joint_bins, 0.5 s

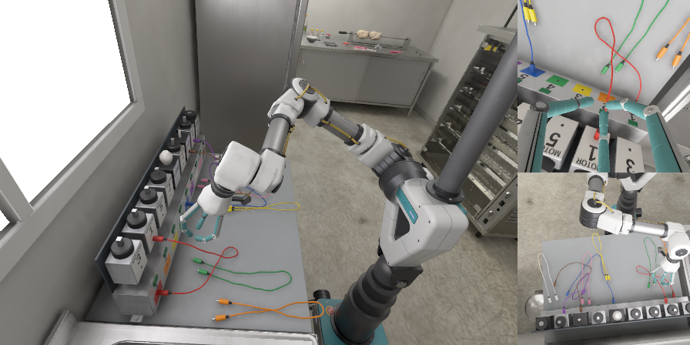R joints 123 13 -105 98 92 -79 3, 667 54 181, 38 -5 -93, 17 98 1, 19, tips 0 -26 199, 9 5 200, -9 5 200. Torso joints 274. Base. Camera 533 520 781, -4 -79 -61, -100 -2 9

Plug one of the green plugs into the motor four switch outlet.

129 136 124 150 123 128 153 28 128 128 128 128 128 128 128 128 128 128 128 128 128
